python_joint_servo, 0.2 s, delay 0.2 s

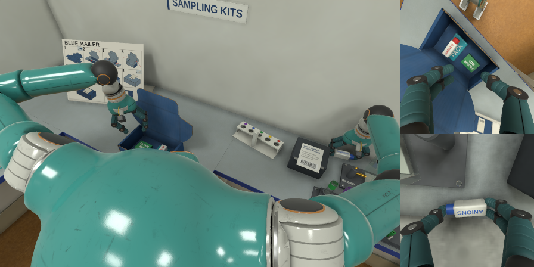R joints 58 60 -37 53 71 -77 -87, 579 -502 21, 16 -1 -99, 7 100 1, 68, tips 0 -45 145, 12 40 146, -12 40 147. L joints 53 88 -36 133 92 -83 -2, 348 275 157, 9 -11 -99, -47 87 -14, 50, tips 0 34 145, 12 -33 146, -12 -33 146. Torso joints 471. Base. Camera -119 -135 724, 65 22 -72, 31 -95 -1
right.servo_j([1.008, 1.039, -0.650, 0.920, 1.235, -1.344, -1.516])
right.gripper.move(0.068)
right.move_thumb(0.000, -0.045, 0.145)
right.move_index(0.012, 0.040, 0.146)
right.move_middle(-0.012, 0.040, 0.147)
left.servo_j([0.920, 1.529, -0.625, 2.325, 1.610, -1.452, -0.032])
left.gripper.move(0.050)
left.move_thumb(0.000, 0.034, 0.145)
left.move_index(0.012, -0.033, 0.146)
left.move_middle(-0.012, -0.033, 0.146)
torso.move(0.471)
base.move(0.000, 0.000, 0.000)

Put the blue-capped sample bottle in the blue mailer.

right.servo_j([1.011, 1.061, -0.642, 0.958, 1.241, -1.371, -1.498])
right.gripper.move(0.052)
right.move_thumb(0.000, -0.033, 0.144)
right.move_index(0.012, 0.029, 0.145)
right.move_middle(-0.012, 0.031, 0.146)
left.move_index(0.012, -0.032, 0.146)
